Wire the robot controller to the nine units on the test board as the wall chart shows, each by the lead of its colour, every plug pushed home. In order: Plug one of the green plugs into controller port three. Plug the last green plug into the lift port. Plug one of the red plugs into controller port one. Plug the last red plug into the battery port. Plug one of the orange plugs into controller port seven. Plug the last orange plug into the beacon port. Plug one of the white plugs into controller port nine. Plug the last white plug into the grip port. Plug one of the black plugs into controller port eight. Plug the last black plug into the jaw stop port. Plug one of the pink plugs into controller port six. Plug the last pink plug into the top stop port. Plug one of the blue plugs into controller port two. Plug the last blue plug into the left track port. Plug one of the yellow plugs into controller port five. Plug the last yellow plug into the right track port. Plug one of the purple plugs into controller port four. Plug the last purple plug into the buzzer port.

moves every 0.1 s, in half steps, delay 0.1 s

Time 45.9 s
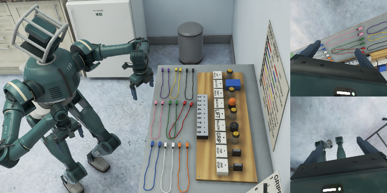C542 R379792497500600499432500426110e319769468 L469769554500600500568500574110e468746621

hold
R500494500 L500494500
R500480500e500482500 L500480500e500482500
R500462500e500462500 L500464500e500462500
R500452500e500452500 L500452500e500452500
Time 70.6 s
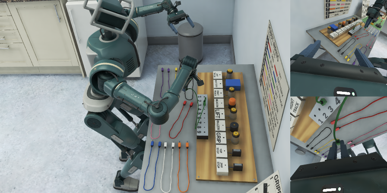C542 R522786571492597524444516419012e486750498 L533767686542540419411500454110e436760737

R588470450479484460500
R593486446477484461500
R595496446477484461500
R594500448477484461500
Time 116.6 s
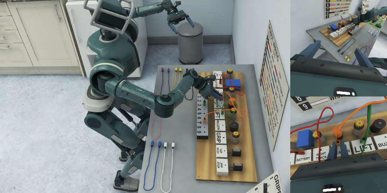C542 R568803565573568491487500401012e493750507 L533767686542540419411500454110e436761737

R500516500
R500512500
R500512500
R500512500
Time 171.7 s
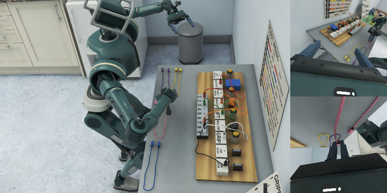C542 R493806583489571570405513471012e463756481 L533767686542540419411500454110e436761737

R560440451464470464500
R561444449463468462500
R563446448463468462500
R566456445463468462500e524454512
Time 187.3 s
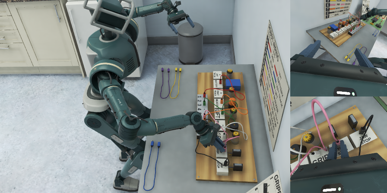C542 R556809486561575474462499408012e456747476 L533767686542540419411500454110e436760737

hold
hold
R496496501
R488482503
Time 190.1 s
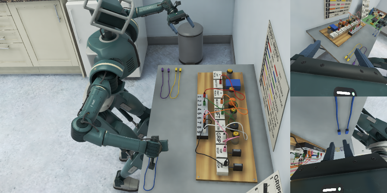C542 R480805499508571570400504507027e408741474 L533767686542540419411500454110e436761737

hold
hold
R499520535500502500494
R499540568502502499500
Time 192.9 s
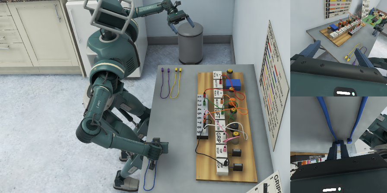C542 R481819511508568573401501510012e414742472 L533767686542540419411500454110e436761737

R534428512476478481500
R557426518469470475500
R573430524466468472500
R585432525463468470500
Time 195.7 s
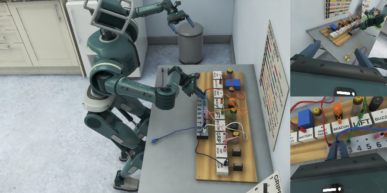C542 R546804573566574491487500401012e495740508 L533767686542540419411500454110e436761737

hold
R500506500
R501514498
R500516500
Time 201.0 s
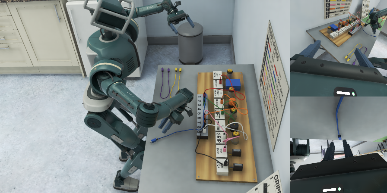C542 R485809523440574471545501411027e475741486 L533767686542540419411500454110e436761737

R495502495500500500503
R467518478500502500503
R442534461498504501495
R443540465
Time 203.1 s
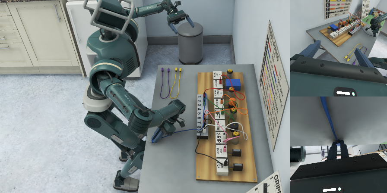C542 R474820517439574471543500410012e467744482 L533767686542540419411500454110e436761737

hold
hold
R502488501501500498500
R505462505504500493500
R514432515507500486500
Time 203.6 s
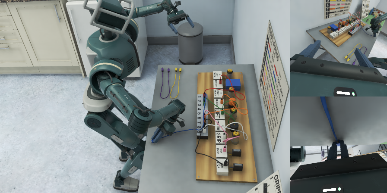C542 R474820517440574471544501410012e467744481 L533767686542540419411500454110e436761737

R526418526509500481500
R540416541511502479500
R552422555510502477500
R559426565510502475500e530460519
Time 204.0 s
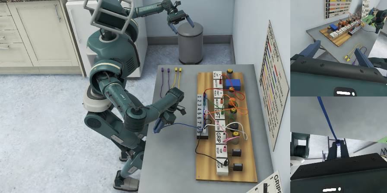C542 R479804522450583476543500410012e463738479 L533767686542540419411500454110e436761737

R560430569512500474500e533460522
R562432569512500476500e533462524
R562436569512500476500e534464528
R567444573512502474500e538466533
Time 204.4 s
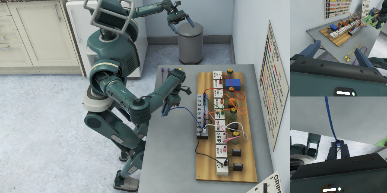C542 R492789536466593483543499410012e470730484 L533767686542540419411500454110e436761737

R570458579514502474500e541470539
R573478582514500474500e547482544
R576492585511500472500
R576500585511502472500
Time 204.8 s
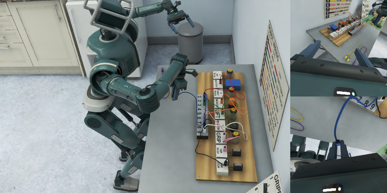C542 R507780551484598492542499409012e479724492 L533767686542540419411500454110e436761737

R578500585514502474500
R578502585514500474500
R578504585513500472500e540498556
R578504585511500472500
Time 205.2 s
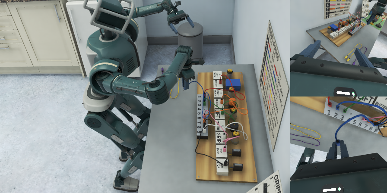C542 R523780569502600500541499409012e489723503 L533767686542540419411500454110e436761737

R578502585511500472500
R578502585513500472500
R578502585513502472500
R580502584513502472500
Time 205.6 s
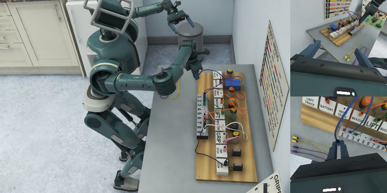C542 R539780587521597508541499409012e496724515 L533767686542540419411500454110e436761737

R580504584511500472500
R580504584511500472500
R578502585513500472500
R578502585513500472500
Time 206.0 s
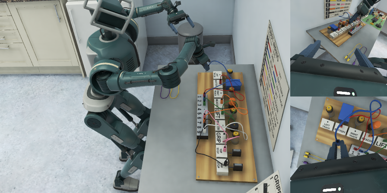C542 R556780604539591516540499408012e502726529 L533767686542540419411500454110e436761737

R577508581511502472500
R568532571511502472500
R558558557511500472500
R537574530510500477500
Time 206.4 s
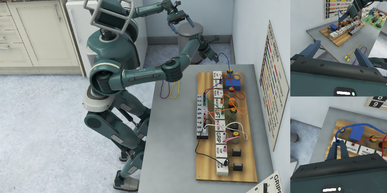C542 R572782621555580522539499408012e505732544 L533767686542540419411500454110e436761737

R517578508509500479500
R503568495508500483500
R500554494505500488500
R499542496
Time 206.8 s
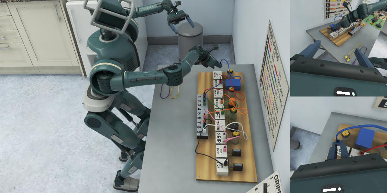C542 R576797625566570527539499408012e506741546 L533767686542540419411500454110e436761737

R499534498501500498500
R499520498
hold
hold
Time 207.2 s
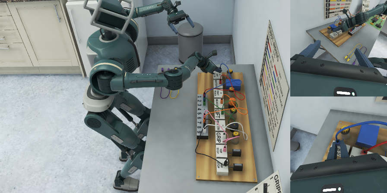C542 R576804624568567529539500408012e506746546 L533767686542540419411500454110e436761737

hold
R502506499498502501500
R502514499
R502516499
R500514500
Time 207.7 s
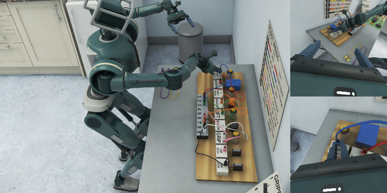C542 R576805624568568527538499407012e506747546 L533767686542540419411500454110e436761737

R500512500
R500512500
R500510500
hold
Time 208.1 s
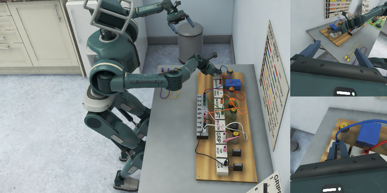C542 R576807624569567528538499407012e506748547 L533767686542540419411500454110e436761737

hold
R500514500
R500522500
R500524500
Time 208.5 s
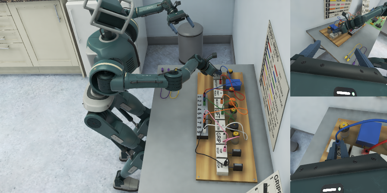C542 R576808624569567528538499407012e506748547 L533767686542540419411500454110e436761737

R502524499
R500518500
hold
R500508500
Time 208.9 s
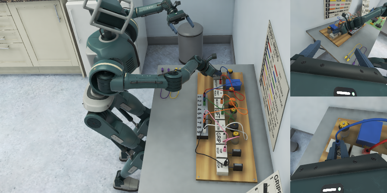C542 R576809624569566528538499407012e505750547 L532767686542540419411500454110e436761737

R500498500
R500496500
hold
hold
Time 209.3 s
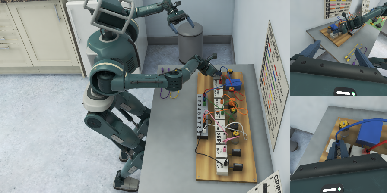C542 R576809624568568527538499407012e506749547 L533767686542540419411500454110e436761737

R500496500500500500514
R500498500500500500511
hold
hold
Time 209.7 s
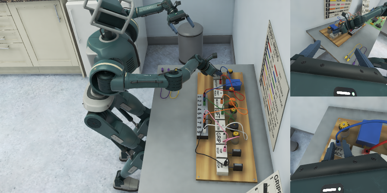C542 R576809624568568527538499407023e506749547 L533767686542540419411500454110e436761737

R495494497
R488482495
R479468491
R472458489501502502500
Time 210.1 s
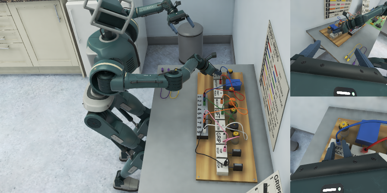C542 R575806624568568527538499408023e506748546 L533767686542540419411500454110e436761737

R472456489502510508504
R476460494503520518500
R477462498503530526500
R477458500504538532500
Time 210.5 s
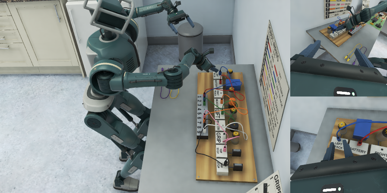C542 R569798622565573522529504404027e506742542 L533767686542540419411500454110e436761737

R471454501505542536500
R464454505504544540500
R457460511505546542500
R450470515504546540500
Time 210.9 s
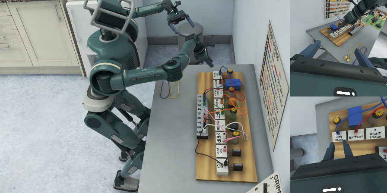C542 R563788622548587508496511401027e506736550 L533767686542540419411500454110e436761737

R446482516506546540500
R443494519506546540500
R442504522504546540500
R442510524504546540500
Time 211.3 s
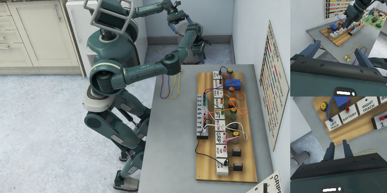C542 R552785626522598500461509408027e505734559 L533767686542540419411500454110e436761737

R443512525510546537500
R447516526520546530500
R449520526529546523500
R451522525534546520500
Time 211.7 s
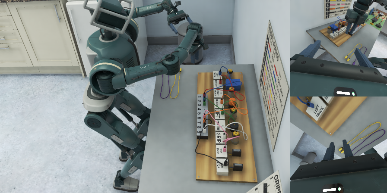C542 R541788632499600507432505427027e504738564 L533767686542540419411500454110e436761737

R451524527538546517500
R452524529539546515500
R452524529539548515500
R454524529539546515500
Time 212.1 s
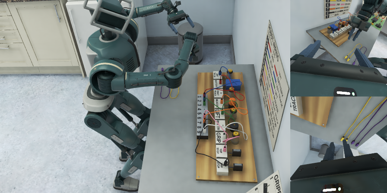C542 R530793638495593535411512456027e506748552 L533767686542540419411500454110e436761737

R455528526537546515500
R459536523537546515500
R467540517537544515500
R482542509535540514500
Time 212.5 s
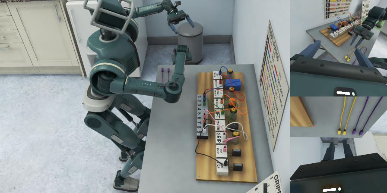C542 R521799643502580560401509491027e503760540 L533767686542540419411500454110e436761737

R492544500528534511500
R497544497523528508500
R499532496516520506500
hold
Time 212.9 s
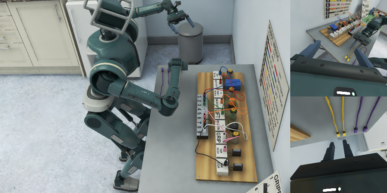C542 R519808643512568573401502515027e497774532 L533767686542540419411500454110e436761737

hold
hold
hold
R506522531500500500491
R511540559
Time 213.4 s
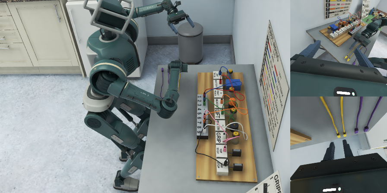C542 R519809643513567574401501517027e495776531 L533767686542540419411500454110e436761737

R509546560
R506536538
R504528515
R502522508
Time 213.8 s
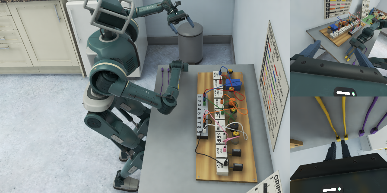C542 R521817653513567573401500517018e495780541 L533767686542540419411500454110e436761737

R502516508
R501508512
R501502510
hold
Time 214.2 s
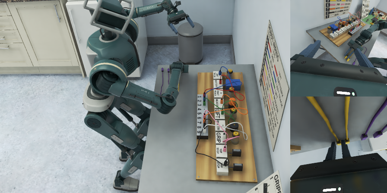C542 R522820655513566574401500517018e494781543 L533767686542540419411500454110e436761737

hold
R499500498500500500482
hold
hold
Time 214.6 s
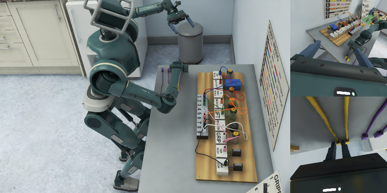C542 R522820656513567574401501517014e494781544 L533767686542540419411500454110e436761737

hold
hold
hold
R500478500497498497500
R499456498492494494500
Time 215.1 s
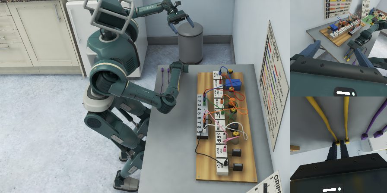C542 R521820655513567573401501517012e494781544 L533767686542540419411500454110e436761737

R501432489485486490500
R503422472477480483500
R511418447472474479500
R516424428469472477500
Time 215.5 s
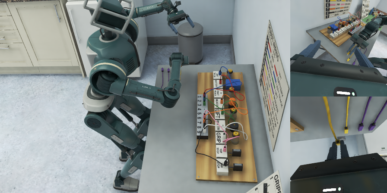C542 R522806652513574566401512506012e499771544 L533767686542540419411500454110e436761737

R517428417467472478500
R518430412467472478500
R518432411467470478500
R517436409467470478500
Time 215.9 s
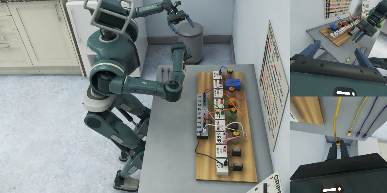C542 R526790634514585550405527482012e504754536 L533767686542540419411500454110e436761737

R513446401467472478500
R507462395467472478500
R500484390469472477500
R495500386467472478500
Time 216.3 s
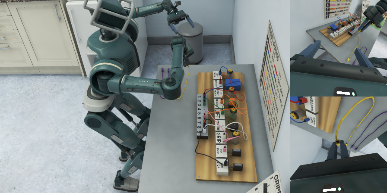C542 R527780614520592533417534456012e502741525 L533767686542540419411500454110e436761737

R490510385467472478500
R490512385467472478500
R490514385467472478500
R492512384467472478500
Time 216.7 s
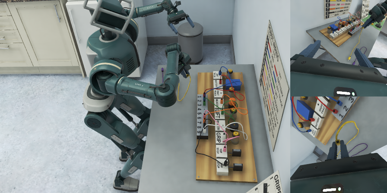C542 R525782590531594517434534433012e496737510 L533767686542540419411500454110e436761737

R497512385467472478500
R507512386467472478500
R533512396469472477500e443496443
R558514408469472477500e453500455
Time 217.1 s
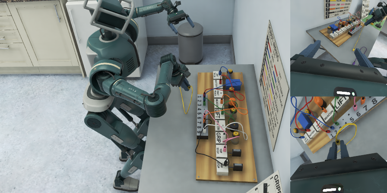C542 R526785564546589502458524413012e481735492 L533767686542540419411500454110e436761737

R575520424469472477500e470508473
R580530435469472477500e481514482
R561544455472476479500
R536558472476480481500
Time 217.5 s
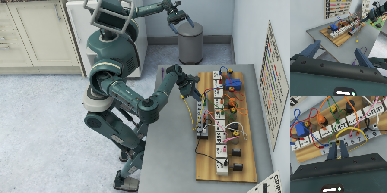C542 R540789551558582495476511404012e477737488 L533767686542540419411500454110e436761737

R515560488482484486500
R505552495487488489500
R498540501
R496532501
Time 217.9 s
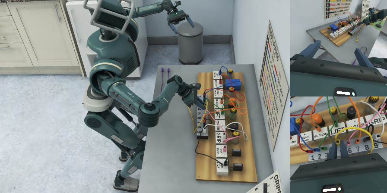C542 R543801549566575491487500401012e477742488 L533767686542540419411500454110e436761737

R498518501500500500500
hold
hold
hold
R500506500
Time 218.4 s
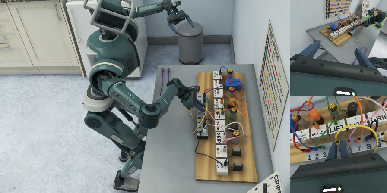C542 R542804549566575491487500401012e477744488 L533767686542540419411500454110e436761737

R499512498
R499516498
R500514500
R500512500
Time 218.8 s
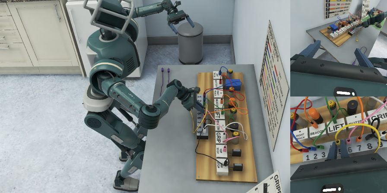C542 R542806549566575491487500401012e477745488 L533767686542540419411500454110e436761737

R500512500
hold
hold
hold
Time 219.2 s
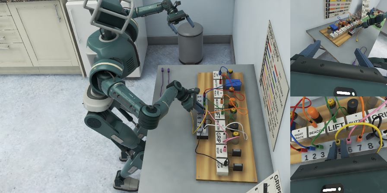C542 R542807549566574491487500401012e477746488 L533767686542540419411500454110e436761737

hold
hold
hold
R502514499
R502522499
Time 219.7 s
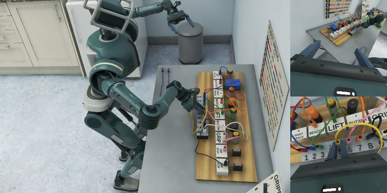C542 R542807549566574491487500401012e477746488 L533767686542540419411500454110e436761737

R502524499
R502524499
hold
R502518499
